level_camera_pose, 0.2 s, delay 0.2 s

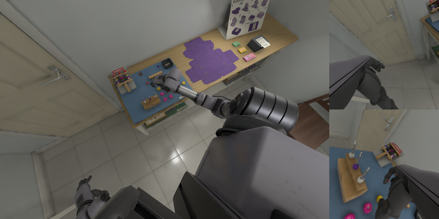R -44 788 435, 0 100 0, -91 0 42, 25, tips 16 19 108, 23 73 109, 5 43 74, -11 40 66, -27 37 59. L -347 695 -182, 0 100 0, 86 0 -51, 96, tips 15 12 123, 26 -105 124, 5 -106 125, -16 -106 122, -40 -102 103. Base. Camera 1710, 0 95 32, 100 0 0
R489697359500600500409500542025t500500500i500500500m500500500r500500500l500500500 L413674205500600500586500449096t500500500i500500500m500500500r500500500l500500500 B500500500

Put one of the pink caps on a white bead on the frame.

R507710358500600500410500544024t500501500m500500501l500500499 L413674204500600500586500449096
